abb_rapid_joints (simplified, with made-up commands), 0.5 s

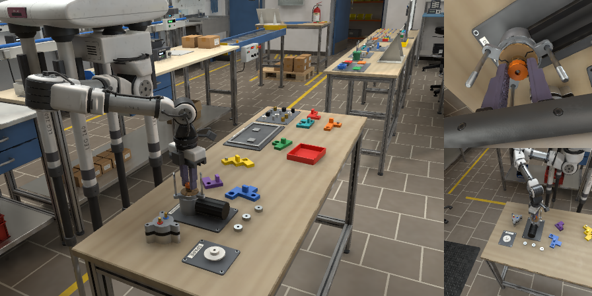R joints 81 102 -96 133 95 -78 145, 577 -92 98, -1 0 -100, 100 -7 -1, 25. Torso joints 664. Base. Camera 1315 -788 628, -60 70 -39, 76 64 -4
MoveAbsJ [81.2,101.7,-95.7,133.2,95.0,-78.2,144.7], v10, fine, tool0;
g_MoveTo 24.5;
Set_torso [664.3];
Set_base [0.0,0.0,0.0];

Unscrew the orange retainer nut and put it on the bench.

MoveAbsJ [81.3,100.1,-95.0,133.3,94.0,-79.8,101.1], v20, fine, tool0;
g_MoveTo 19.6;
Set_base [0.0,-0.1,0.0];
